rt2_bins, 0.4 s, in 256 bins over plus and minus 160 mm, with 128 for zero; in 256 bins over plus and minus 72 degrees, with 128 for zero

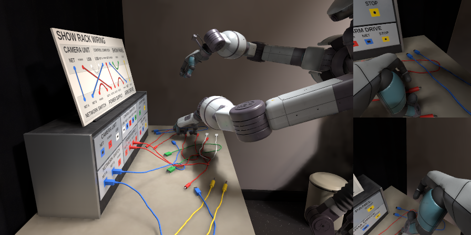R 774 -349 1141, 45 16 -88, 35 -94 0, 21, tips 24 29 134, 25 87 135, 9 54 92. L 761 -361 813, 1 -46 -89, -100 -2 0, 21, tips 24 -28 133, 25 -86 135, 9 -54 93. Base. Camera 698 960 1275, 8 -96 -26, -100 -8 -1

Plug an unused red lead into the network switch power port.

0 128 128 128 128 128 128 209 128 128 128 128 128 128 128 128 128 129 127 120 128 128 128 223 128 127 128 129 128 128 128 128 128 128 128 128
